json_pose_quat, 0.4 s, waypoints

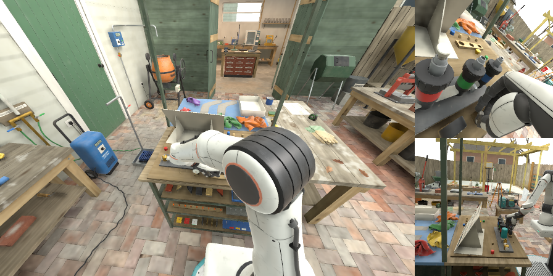R 503 208 48, 3 -4 -100, 52 -85 5, 3, tips 21 53 176, 34 78 178, 9 77 178, -14 57 90, -30 56 81. Base. Head 6 40. Camera 26 167 711, 76 9 -64, 11 -99 0
{"arm": {"position": [0.503, 0.208, 0.048], "rotation": [0.021, 0.963, 0.270, 0.008], "gripper": 0.003, "thumb": [0.021, 0.053, 0.176], "index": [0.034, 0.078, 0.178], "middle": [0.009, 0.077, 0.178], "ring": [-0.014, 0.057, 0.090], "little": [-0.030, 0.056, 0.081]}, "base": [0.000, 0.000, 0.000], "head": [0.113, 0.692]}

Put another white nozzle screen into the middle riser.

{"arm": {"position": [0.505, 0.209, 0.099], "rotation": [0.021, 0.958, 0.286, 0.008], "gripper": 0.000, "thumb": [0.022, 0.062, 0.174], "index": [0.033, 0.073, 0.176], "middle": [0.009, 0.074, 0.176], "ring": [-0.014, 0.058, 0.083], "little": [-0.030, 0.058, 0.075]}}
